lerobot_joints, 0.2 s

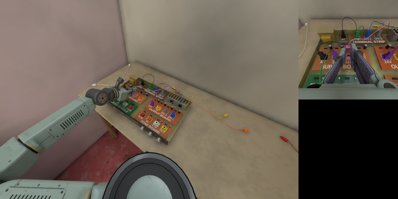R joints -97 92 96 124 79 25 17, 726 107 78, 71 -48 -51, -58 -82 -3, 12. Torso joints 616. Base. Camera 234 0 544, 67 0 -75, 0 -100 0
{"j1.pos": -96.6, "j2.pos": 92.2, "j3.pos": 96.2, "j4.pos": 124.5, "j5.pos": 78.6, "j6.pos": 25.1, "j7.pos": 17.3, "grip.pos": 10, "t1.pos": 616.3, "forward.pos": 0.0, "left.pos": 0.0, "turn_left.pos": 0.0}

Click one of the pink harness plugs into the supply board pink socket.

{"j1.pos": -97.1, "j2.pos": 90.8, "j3.pos": 97.9, "j4.pos": 124.7, "j5.pos": 80.8, "j6.pos": 24.2, "j7.pos": 16.8, "grip.pos": 0, "t1.pos": 621.2, "forward.pos": 0.1, "left.pos": 0.1, "turn_left.pos": 0.0}
